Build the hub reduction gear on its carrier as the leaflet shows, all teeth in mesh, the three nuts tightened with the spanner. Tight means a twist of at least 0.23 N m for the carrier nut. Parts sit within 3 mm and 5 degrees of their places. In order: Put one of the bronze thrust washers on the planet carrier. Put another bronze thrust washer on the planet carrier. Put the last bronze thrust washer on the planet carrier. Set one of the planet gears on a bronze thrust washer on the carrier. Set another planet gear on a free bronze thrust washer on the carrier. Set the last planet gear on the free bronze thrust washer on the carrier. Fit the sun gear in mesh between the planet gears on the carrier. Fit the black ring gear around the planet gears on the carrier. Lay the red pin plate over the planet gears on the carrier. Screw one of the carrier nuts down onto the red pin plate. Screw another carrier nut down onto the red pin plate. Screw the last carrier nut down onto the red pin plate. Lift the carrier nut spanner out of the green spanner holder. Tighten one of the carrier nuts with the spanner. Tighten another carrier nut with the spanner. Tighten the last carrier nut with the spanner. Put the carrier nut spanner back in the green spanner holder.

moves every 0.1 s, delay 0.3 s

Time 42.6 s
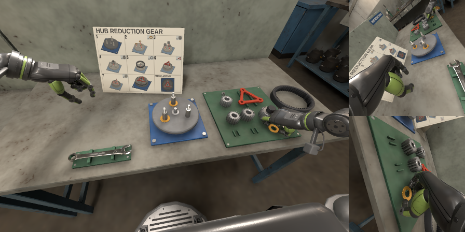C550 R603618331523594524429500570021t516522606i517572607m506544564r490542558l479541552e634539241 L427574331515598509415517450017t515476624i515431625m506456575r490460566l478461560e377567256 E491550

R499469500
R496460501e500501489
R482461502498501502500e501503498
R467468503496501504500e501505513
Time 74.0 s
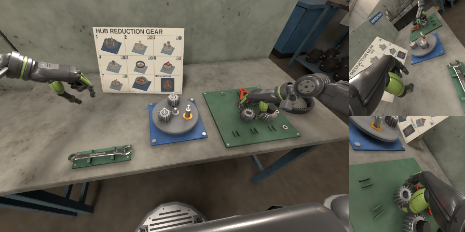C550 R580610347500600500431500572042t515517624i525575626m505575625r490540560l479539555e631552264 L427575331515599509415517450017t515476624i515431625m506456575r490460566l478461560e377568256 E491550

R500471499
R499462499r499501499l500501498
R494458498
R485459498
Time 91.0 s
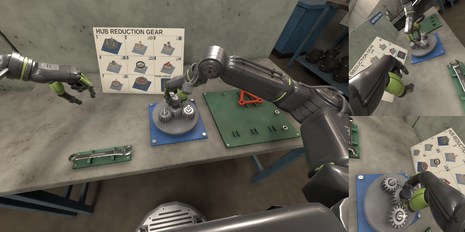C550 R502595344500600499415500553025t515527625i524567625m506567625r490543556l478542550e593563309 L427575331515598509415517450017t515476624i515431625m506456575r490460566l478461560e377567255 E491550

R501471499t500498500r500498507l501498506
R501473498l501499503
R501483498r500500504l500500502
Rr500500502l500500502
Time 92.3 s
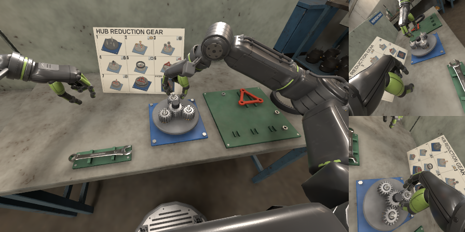C550 R502582344500600500415500553037t515521624i524572625m506573625r490541566l479539560e592557311 L427575331515598509415517450017t515476624i515431625m506456575r490460566l478461560e377567256 E491550

hold
Rt500500501i499502501m500499500
Rt500493502i498510502m500491496
Rt500481502i496522502m499476478
Rt500472499i495528498m500474462
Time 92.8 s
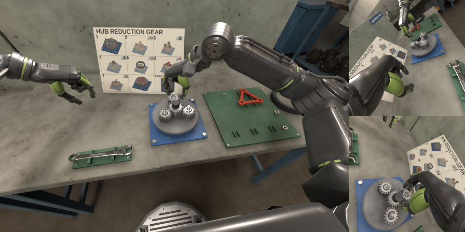C550 R502582345500600499415500553037t515521624i524572625m506573625r490541566l479539560e592557311 L427575331515598509415517450017t515476624i515431625m506456575r490460566l478461560e377567256 E491550

Rt500474497i494522496m501482458
Rt501484497i495512496m501493475
Rm500499488
Rm500500495
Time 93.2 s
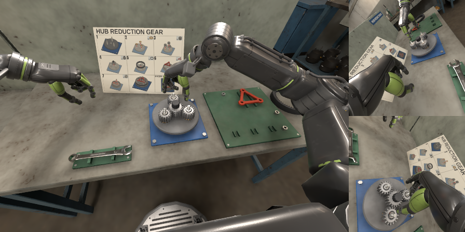C550 R502582345500600500415500553058t514499625i519598626m505546595r490541566l479539560e592557311 L427575331515598509415517450017t515476624i515431625m506456575r490460566l478461560e377567256 E491550

hold
hold
hold
hold
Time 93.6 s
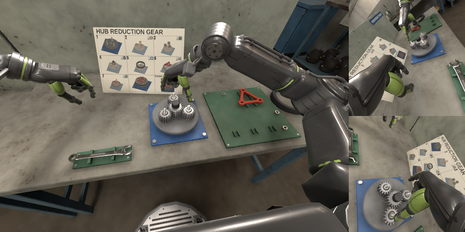C550 R502582345500600500415500553071t515488623i515606623m506544575r490541566l479539560e592557311 L427575331515598509415517450017t515476624i515431625m506456575r490460566l478461560e377567256 E491550

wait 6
B500496500
B500489500
B500480500
B501471501
B501463501
B501455501
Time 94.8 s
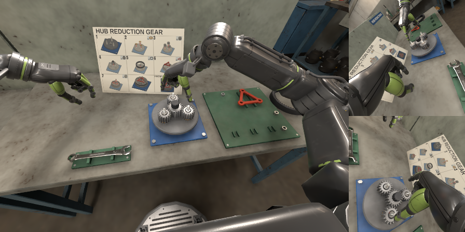C550 R502582345500600500415501553071t515488623i515606623m506544574r490541566l479539560e594557312 L427575331515598509415518450017t515476624i515431625m506456575r490460566l478461560e379567256 E491550

B501449501
B501443501
B501439501
B502436501
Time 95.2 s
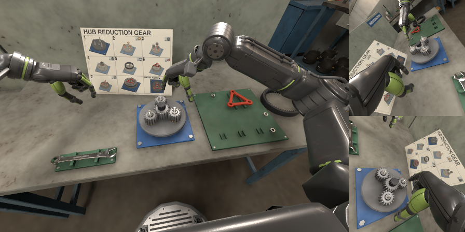C550 R503582345500600499415500553071t515488623i515606623m506544574r490541566l479539560e593557311 L428575331515598509415517450017t515476624i515431625m506456575r490460566l478461560e378567256 E491550

R501499499 B502434501
B501432501
B501432501
B502434501
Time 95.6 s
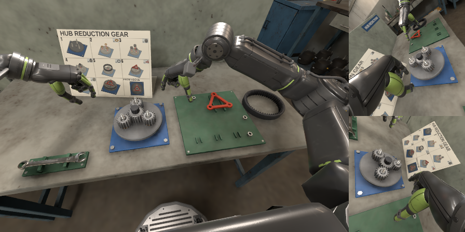C550 R502582345500600500415500553071t515488623i515606623m506544574r490541566l479539560e592557311 L427575331515598509415517450017t515476624i515431625m506456575r490460566l478461560e378567256 E491550

B502437501
B501442501
B501447501
B501453501
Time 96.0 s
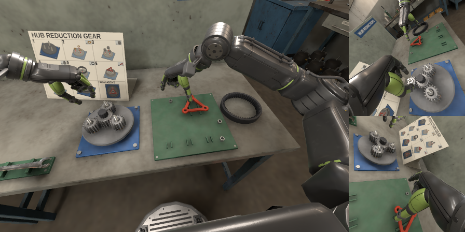C550 R502582345500600500415500553071t515488623i515606623m506544574r490541566l479539560e595557312 L427575331515598509415517450017t515476624i515431625m506456575r490460566l478461560e381567256 E491550

B501461501
B501468501
B501476501
B500485500
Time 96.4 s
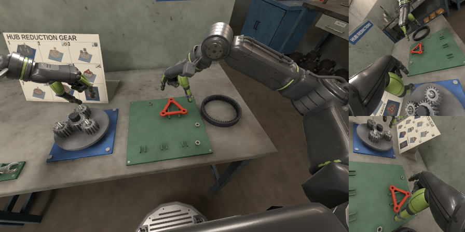C550 R502582344500600499415500553071t515488623i515606623m506544574r490541566l479539560e591557311 L427575331515599509415517450017t515476624i515431625m506456575r490460566l478461560e377567255 E491550

hold
hold
hold
hold
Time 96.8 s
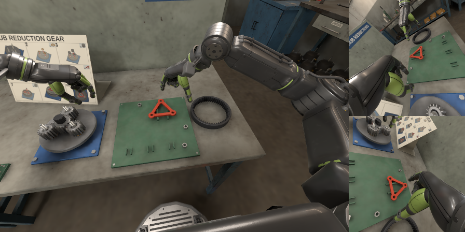C551 R502582344500600499415500553071t515488623i515606623m506544574r490541566l479539560e591557311 L426575331515599508415517450017t515476624i515431625m506456575r490460566l478461560e376567255 E491550

hold
hold
hold
hold
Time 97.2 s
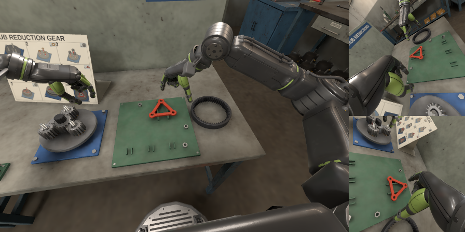C550 R502582345500600500415500553071t515488623i515606623m506544574r490541566l479539560e592557311 L427575331515598509415517450017t515476624i515431625m506456575r490460566l478461560e378567256 E491550

hold
hold
hold
hold
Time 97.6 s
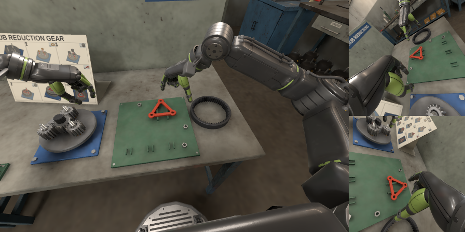C550 R502582345500600500415500553071t515488623i515606623m506544574r490541566l479539560e592557311 L427575331515598509415517450017t515476624i515431625m506456575r490460566l478461560e377567256 E491550

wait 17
R511500501500498501500t500512501i500485502 L512502502
R523501504501496502500t500516501i500481502 L526505505
R535503507501494503500t500514500i500483501 L541509508
R543504509501493504500t500512500i500487500 L551511510
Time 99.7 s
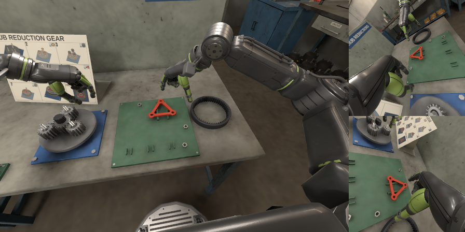C550 R502582345500600500415500552071t515488623i515605623m506544574r490541566l479539560e592557311 L427575331515598509416517449017t515476624i515431625m506456575r490460566l478461560e378567256 E491550

R549505510501492504500t499514500i499487500 L556513511
R551505511501492504500t499514500i499487500 L557513512
R551505511501491504500t500511500i500488500 L558514512501501500500
R550505511501491504500t500509500i500495500 L557514512
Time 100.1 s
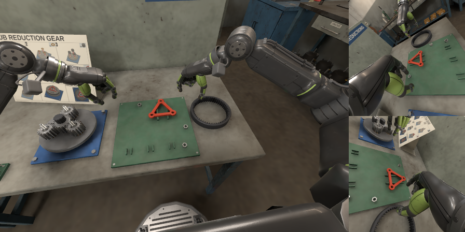C550 R515583348496600501411496546044t516505624i515585625m506544574r490541566l479539560e602559304 L442579335515599508415517450017t515476624i515431625m506456575r490460566l478461560e383571263 E491550

R551506511502491504500t500498500i500499500 L557514512
R549507510502491504500t501507499i501490498m500500499r500500498l500500499e513498485 L556513512
R545509509502492503500t500503500i500498500m500501500r500499500l500501500e509499489 L556514512501500500500
R539510508502493502500m500500501 L556514512
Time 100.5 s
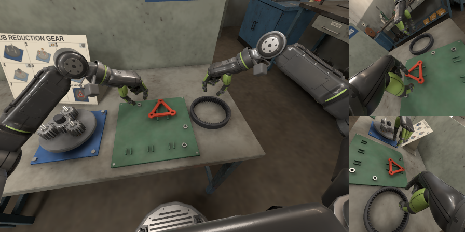C550 R540586354489599501406489532021t515521624i515571625m506543574r490541566l479539560e613561294 L470587342515599508415517450017t515476624i515431625m506456575r490460566l478461560e395575276 E491550

R529514506501495502500t500506499i500495499m500500499r500499500 L556514512e542500522
R520517504501496501500t501517496i502483495m500500497r500500497l500500498 L554514511501500500500
R511521501t500500501i500502500m499500500r500501500l500499500 L549514510
R504524500500499500500t500495501i499508502m500500502 L543515509
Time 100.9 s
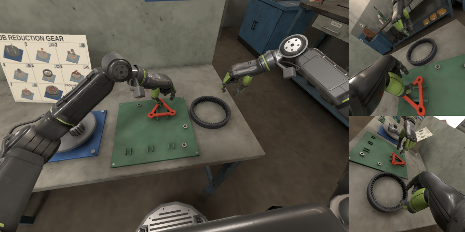C550 R556590358484599502404484522017t515523624i515568625m506544574r490540566l479539559e617562288 L491592347515599508415517450017t515476624i515431625m506456575r490460566l478461560e411578288 E491550

R500523499m500500502 L531516507
R499520499r500500501 L520516504
R499511499 L508509502
R499503499
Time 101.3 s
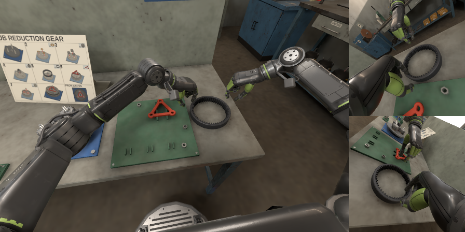C550 R562601359482598502403482518014t515527624i515567625m506544574r490540566l478539559e617565287 L515600353515599508415517451017t515476624i515431625m506456575r490460566l478461560e428578294 E491550

L499500499
hold
L499499499
hold
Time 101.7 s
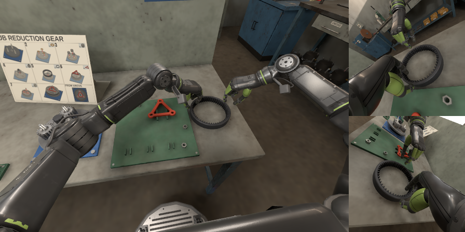C550 R562606359482598502403482518017t515524624i515569625m506544574r490540566l478539559e617567286 L519604354515598508415517450017t515476624i515431625m506456575r490460566l478461560e433579295 E491550

R498498499 L498498499
R497497499
L498498499
hold
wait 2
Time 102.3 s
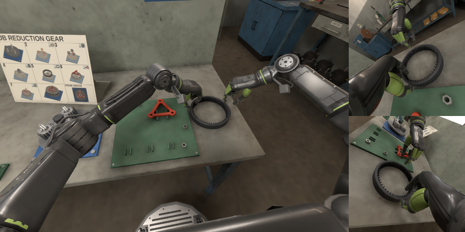C550 R562605359483598502403482518017t515524624i515569625m506544574r490540566l478539559e617567287 L519604354515598509415517450017t515476624i515431625m506456575r490460566l478461560e433579295 E491550

R499502498 L499503497
R500506497 L499507494500501500500
R500507496501500500500 L500508493
R500508497 L500508494
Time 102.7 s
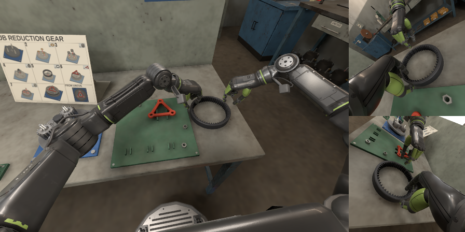C550 R562605359483598502403482518017t515524624i515569625m506544574r490540566l478539559e617567287 L519604354515598509415517450017t515476624i515431625m506456575r490460566l478461560e433579295 E491550

R500513498 L499514496
R499518499 L499519498
R499516499 L499516499
R499510499 L499510499
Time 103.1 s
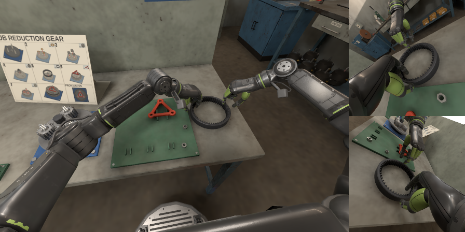C550 R562610359482598503403482518017t515524624i515569625m506544574r490540566l478539559e617568285 L519608352515599508414517451017t515476624i515431625m506456575r490460566l478461560e432582293 E491550

L499504499
R499500498
Rt500504500i500495500 Lt500497501i500504500
hold
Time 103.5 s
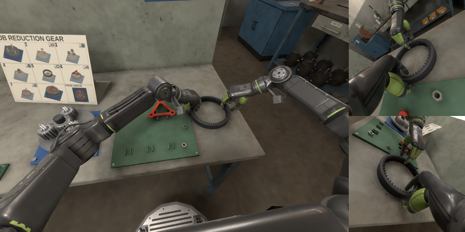C550 R562616358482598503403482518017t515524624i515569625m506544574r490540566l478539559e617570285 L519614352515598508415517451017t515475624i515431625m506456575r490460566l478461560e433585292 E491550

Rt500504500i500494500 Lt500497500i500504500
Rt500503500i501494500 Lt500495500i500504500
Rt500503500i501494500 L500503499t500495500i500504500
Rt500503500i501494500 Li501504500
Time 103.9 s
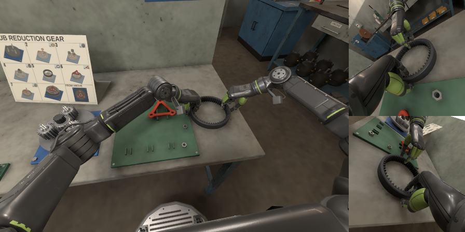C550 R562616359482598503403482518011t515528624i515565626m506544574r490540566l478539559e617570285 L519614352515599508414517451014t515474625i515434625m506456574r490460566l478461560e433585292 E491550

Rt500503500i500499499 Lt500496500i501505500
Rt500503500 Lt500495500i500501500
Rt500499500i500498499 Li499500500
Rt501509497i502486496m500500499r500500499l501501499 Lt500501500i500502499
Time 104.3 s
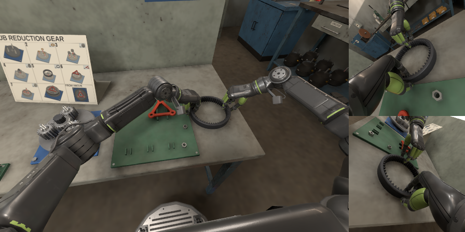C550 R562616358482598503403482518006t515531624i516560626m506544574r490540566l478539559e617570285 L519614352515599508414517451008t515470624i516438625m506456574r490460566l478461560e433585292 E491550

Rt502520492i504475490m500500497r500500497l501501497 Lt501490496i502513496m500500498r500500498l501500499
Rt503525491i505472488 Lt502479492i504524491m500500497r500500497l501500497
Rt503526489i505471486m500500497r500500497 Lt504471487i506530486m500500497
Rt502523491i505475488m500500497r500500497l500500498 Lm500500497r500500497l501500497
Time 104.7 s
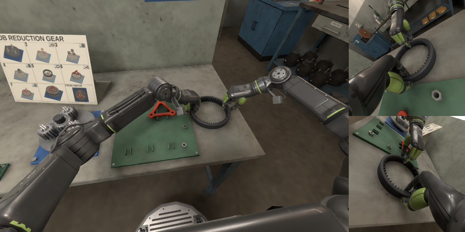C550 R562616358482598503403482518003t516533624i516559625m506544574r490540566l479539559e617570285 L519614352515598508414517451004t515466624i515438625m506456575r490460566l478461560e433585292 E491550

Rt503526489i506472486m500500497l500500498 Lm500500497r500500497l501500497
Rt502524490i505473487m500500497r500500497l500500498 Lm500500497
Rt502516494i504481492m500500497r500500497l501501498 Lm500500497r500500497l500500498
R500498499t501510497i502486495m500500497l501501498 L500498498i506529486m500500497l500500498
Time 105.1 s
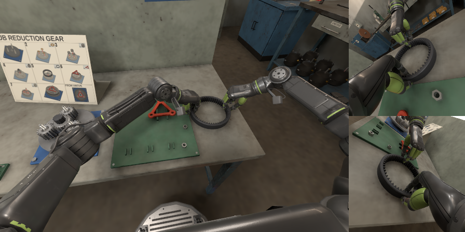C550 R562616358482598503403482518001t515534623i516558625m506544570r490540562l479540556e617570285 L519614352515599508415517451001t515465623i516441625m506456571r490460563l479461557e433585292 E491550

R500493499t501512496i502484494m500500497r500501497l500501498 L500494499
R499487498t500515495i500480492m500500497l500500498 L499487499t503476490i505526488m500500497r500499497l500499498
R497477498t501519493i503478490l500501498 L497477498t502480492i504522490m500500497
R495468497t503522492i505476489m500501498r499501499l500501499e502488503 L494468498t503477491i505525489
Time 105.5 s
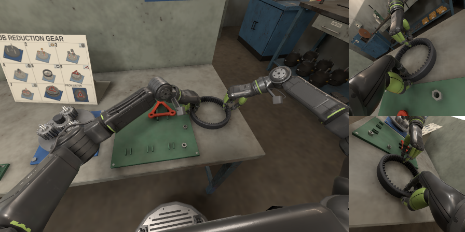C551 R562616358482598503403482518002t516534624i519558626m506544567r490540559l479540553e617570285 L519614351515599508415517451001t515464623i516441625m507456568r490460560l479461554e433585292 E491550

R493459496t504525490i505474487 L492459497t503474489i504528487m500499498r500499499l500499499
R492454496t505528488i506471485r499501499 L491453497t503473488i503529485
R492454496r500501499 L491453497i505528486l500499499
R492457496t504528488i506470485 L491456498r499499499
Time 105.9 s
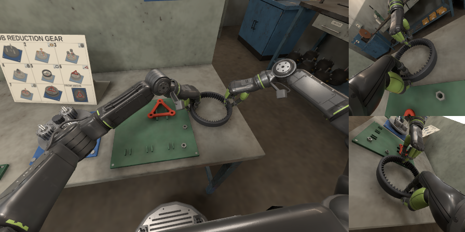C551 R561607357483598503403483518002t515533624i516557625m506545563r490541557l479542551e617567284 L517606351515599508414517451001t515464623i517441625m507456564r490459557l479460552e431582292 E491550

R493463496r500501499 L492462498t506473488l500499500e497480506
R494471496 L494470498e498483505
R496482497 L496482498e500490503
Le501496501
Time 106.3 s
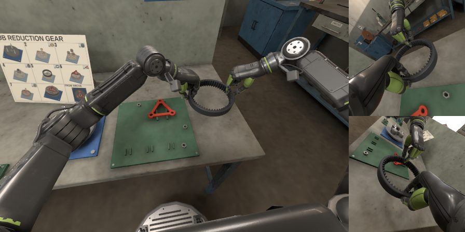C551 R557590356483598503403482518002t515534624i516557625m506545563r490542556l478542551e618562286 L514588350515598508414517451001t514464623i516441625m507455563r490458556l478459551e429574296 E491550

hold
hold
hold
hold
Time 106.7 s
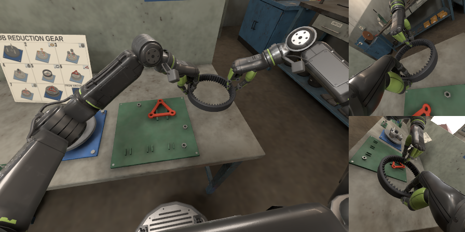C551 R556585356483598503403482518002t515534624i516556625m506545563r490543556l478542551e617561287 L513582350515599508414517451001t514464623i516442625m507455563r490458556l478458551e428569297 E491550

R499495497
L499496497
hold
R499496498
hold
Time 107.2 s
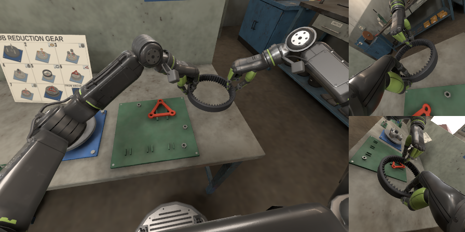C551 R556585356482598503403482518002t515534624i516556625m506545563r490543556l478542551e617561287 L513583350515599508414517451001t514464623i516442625m507455563r490458556l478458551e428570297 E491550

Lt507473488r500499499
B500502500
B500509500
B500518500
B500528500
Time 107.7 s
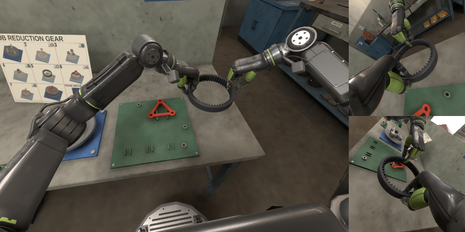C551 R556585356482598503403482518002t515533624i516556625m506545563r490543556l478542551e618561287 L513583350515599508414517451001t514464623i516442625m507455563r490457556l478458551e428570297 E491550

B500537500
B500545500
L499496498500499499500 B500551501
B500557501
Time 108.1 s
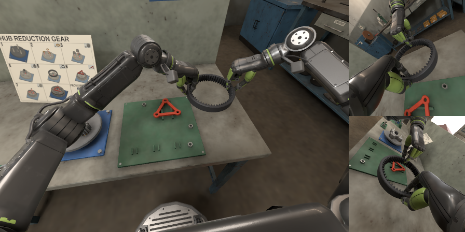C551 R555585356482598503403482518002t515533624i516556625m506545563r490543556l478542551e618561287 L512583350515599508414517451001t514464623i516442625m507455563r490457556l478458551e428570296 E491550

B500562500
B500565500
Rt505529487 B500568500
B500569500
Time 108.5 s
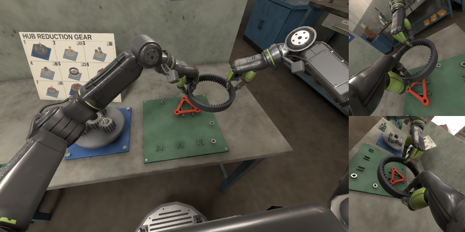C551 R556585356482598503403482518002t515533624i516556625m506545563r490543556l478542551e617561287 L513583350515599508415517451001t514464624i516442625m507455563r490457556l478458551e427570296 E491550

Lt508472487 B500568500
B500567501
B500564500
B500559500
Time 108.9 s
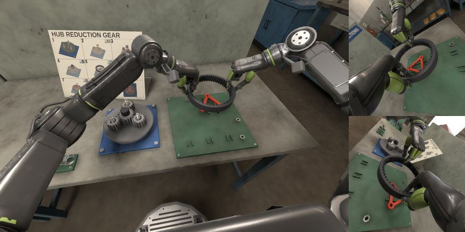C551 R556585356483598503403482518002t515533624i516556625m506545563r490543556l478542551e621561288 L513583350515598508415517451001t514464624i516442625m507455563r490457556l478458551e432570297 E491550

B500552500
B500546501
B500539500
B500530500
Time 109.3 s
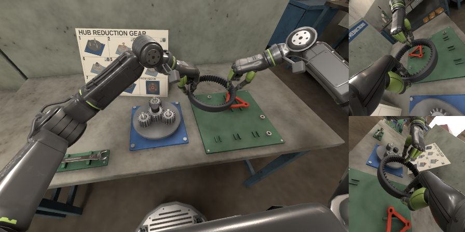C551 R557584356483598503403482518002t515533624i516556625m506545563r490543556l478542551e618561287 L514583350515598508415517451001t514464624i516442625m507455563r490457556l478458551e429570297 E491550

B500521500
B500512500
hold
hold
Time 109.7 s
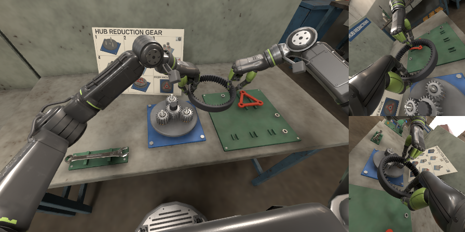C551 R557584356483598503403483518002t515533624i516556625m506545563r490543556l478542551e619561287 L514583350515598508415517451001t514464624i516442625m507455563r490457556l478458551e430570297 E491550

hold
Lt509472487
hold
hold
